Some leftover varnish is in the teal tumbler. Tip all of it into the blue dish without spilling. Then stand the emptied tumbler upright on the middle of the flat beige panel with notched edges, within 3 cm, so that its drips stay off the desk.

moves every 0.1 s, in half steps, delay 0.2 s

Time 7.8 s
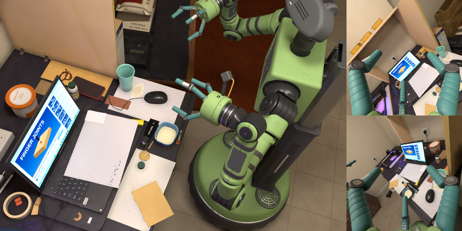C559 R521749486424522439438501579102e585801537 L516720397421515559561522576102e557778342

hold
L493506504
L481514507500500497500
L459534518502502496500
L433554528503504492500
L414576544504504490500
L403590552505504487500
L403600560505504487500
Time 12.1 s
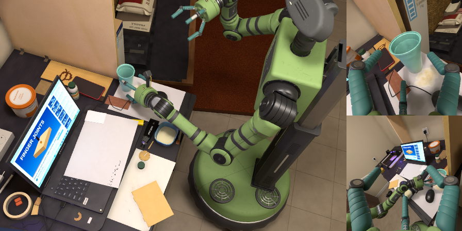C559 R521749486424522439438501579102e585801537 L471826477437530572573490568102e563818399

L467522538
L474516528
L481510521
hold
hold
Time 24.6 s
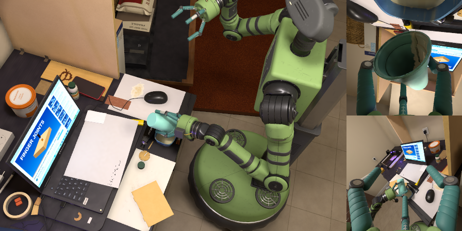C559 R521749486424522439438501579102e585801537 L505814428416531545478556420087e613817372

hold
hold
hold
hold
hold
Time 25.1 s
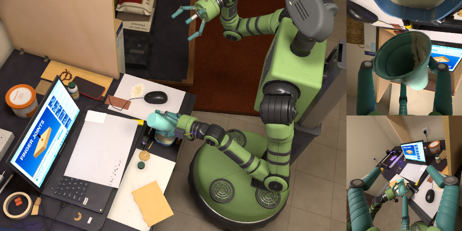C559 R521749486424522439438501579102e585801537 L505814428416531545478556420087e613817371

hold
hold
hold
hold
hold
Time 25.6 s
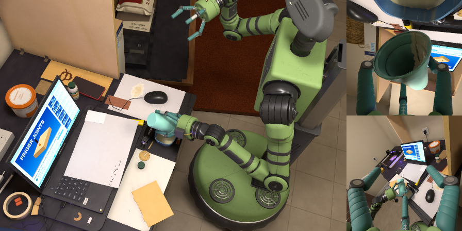C559 R521749486424522439438501579102e585801537 L505814428416531545478556420087e613817372

hold
hold
hold
hold
hold
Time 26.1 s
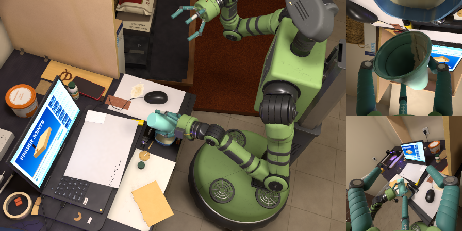C559 R521749486424522439438501579102e585801537 L505814428416531545478556420087e613817372

hold
hold
hold
hold
L497500497506498497500
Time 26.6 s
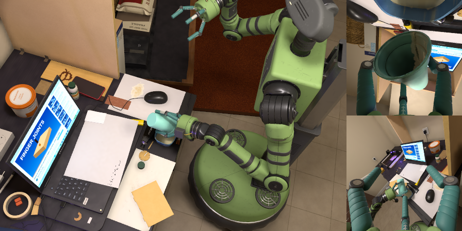C559 R521749486424522439438501579102e585801537 L505814428416531545478556420087e613817372

L494502494513496493500
L487504490527490485500
L482508484540484478500
L478512480551480473500
L476516475557478470500
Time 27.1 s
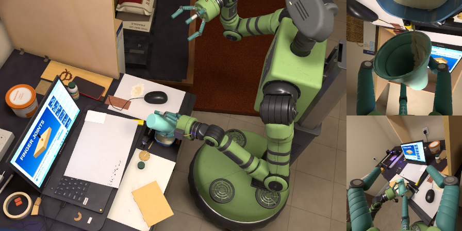C559 R521749486424522439438501579102e585801538 L504815427416531545483563424087e612818373

L478518471560478470500
L478518468561478469500
L479518470560478470500
L482516470557478470500
L485514473554478473500
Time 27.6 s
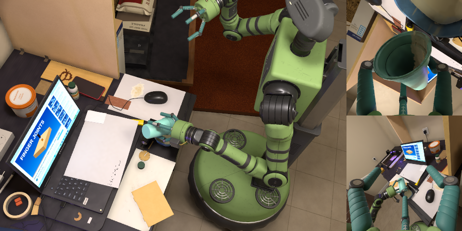C559 R521749486424522439438501579102e585801538 L500818422416531545507588452087e612820378

L488510473551480473500e498510535
L491506476550482474500
L491504476549482476500
L493506479549482476500
L493506481546482475500
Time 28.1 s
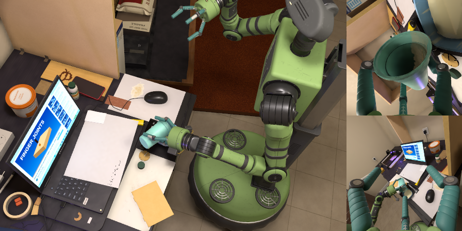C559 R521749486424522439438501579102e585801538 L497820417416531545528595487087e612822384

L496500482546482475500
L498494483546482475500
L499490484549482476500
L500486486549482476500
L500484489549482476500
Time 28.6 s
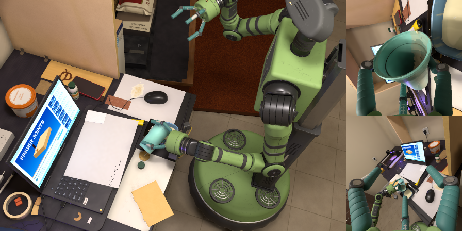C559 R521749486424522439438501579102e585801538 L496820413416532545544588520087e611823390

L503484489549482476500
L505484487549480476500
L505486482551478476500e491504545
L505486462553470474500e492502549
L504488441554462476500e493502551
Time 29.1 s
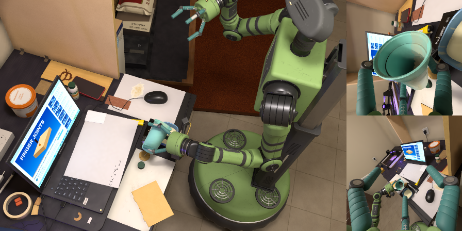C559 R521749486424522439438501579102e585801537 L497817411416531544552568551087e609824396

L503488417553454480500e493500548
L502490398550448483500
L500492384547442485500
L500494376547440488500
L500498370547438491500e477502525
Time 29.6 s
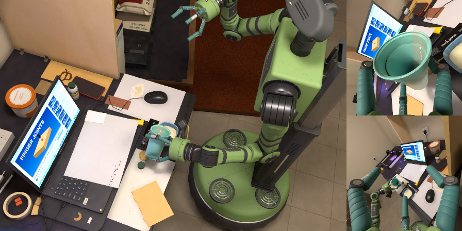C559 R521749486424522439438501579102e585801537 L497815398410531532542538582087e608824405

L499500366545438495500e477502511
L499506360545438498500
L499512357544442499500
L499528360537452501500
L498544371530466502500
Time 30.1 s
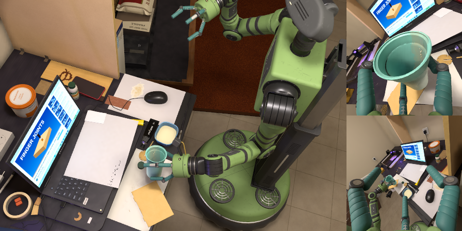C559 R521749486424522439438501579102e585801538 L496815373405530504507508599087e603825408

L499558398518480502500
L502564426
L502562456
L502552479
L500538492
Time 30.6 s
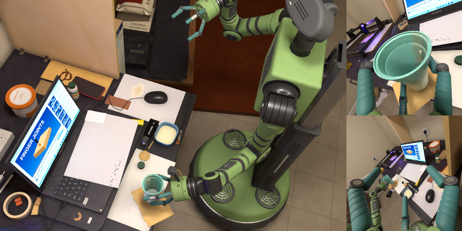C559 R521749485424522439438501579102e585801538 L496824352405530492489492599087e600825402

L500524497
hold
hold
hold
hold
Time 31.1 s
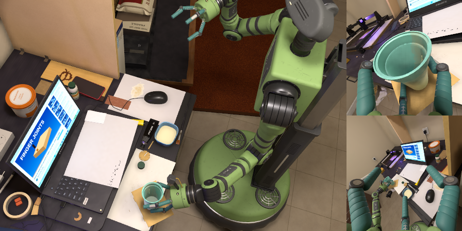C559 R521749486424522439438501579102e585801538 L496830350405530491488492599087e601825402

hold
hold
hold
hold
hold
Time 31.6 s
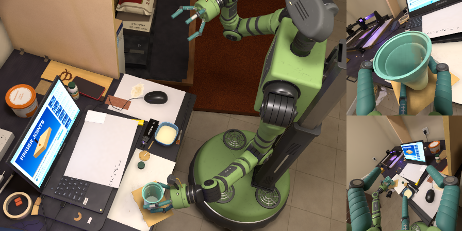C559 R521749486424522439438501579102e585801537 L496830351405530491488492599087e601825402

hold
hold
hold
hold
hold
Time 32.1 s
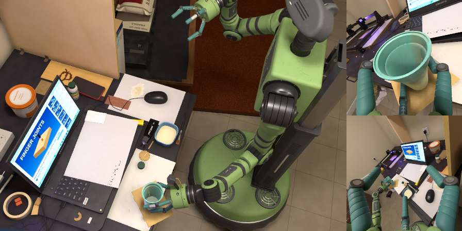C559 R521749486424522439438501579102e585801537 L496830351405530491488492599087e601825402

hold
hold
hold
hold
hold
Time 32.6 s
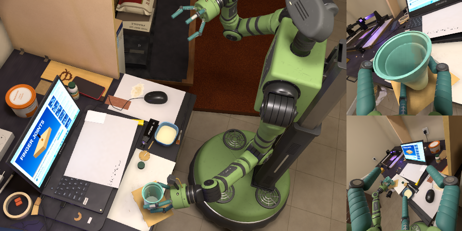C559 R521749486424522439438501579102e585801537 L496830351405530491488492599087e601825402

hold
hold
hold
hold
hold
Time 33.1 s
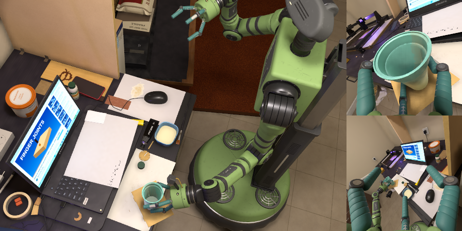C559 R521749486424522439438501579102e585801537 L496830351405530491488492599087e601825402

hold
hold
hold
hold
hold
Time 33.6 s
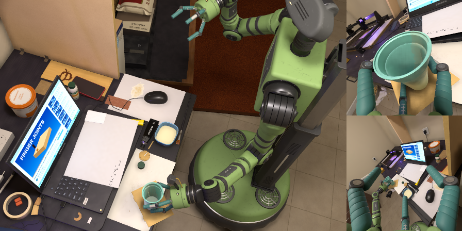C559 R521749486424522439438501579102e585801537 L496830351405530491488492599087e601825402

hold
hold
hold
hold
hold
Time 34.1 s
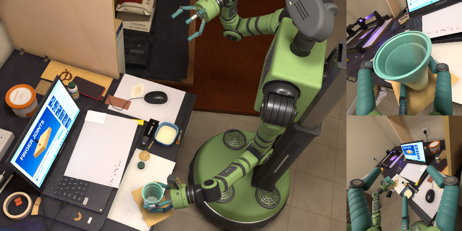C559 R521749486424522439438501579102e585801537 L496830351405530491488492599087e601825402

hold
hold
L500498497501500499515
L502498496
L504496496
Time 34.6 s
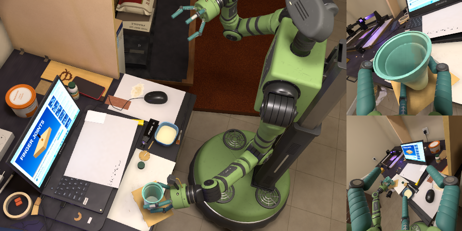C559 R521749486424522439438501579102e585801537 L496830351405530491488492599087e601825402

L511494497
L523490500
L535486502
L549476505
L561468505
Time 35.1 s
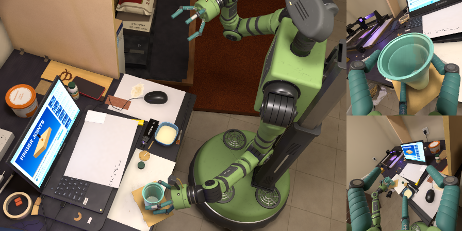C559 R521749486424522439438501579102e585801538 L498829350405531491488491599102e603825401

L569452508e549492517
L572440509
L572424509
L566414508
L552420505
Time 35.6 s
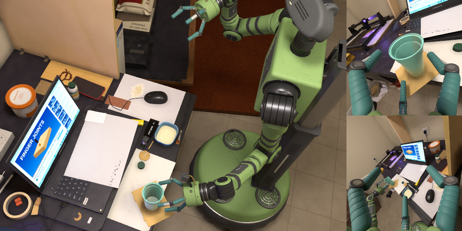C559 R521749486424522439438501579102e585801537 L509821351405531491488491599102e612823403

L537438504
L520462503
hold
L503492500
hold
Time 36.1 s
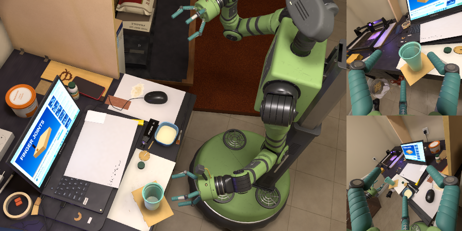C559 R521749486424522439438501579102e585801537 L518809352405531491488491599102e616822401

hold
hold
hold
hold
hold
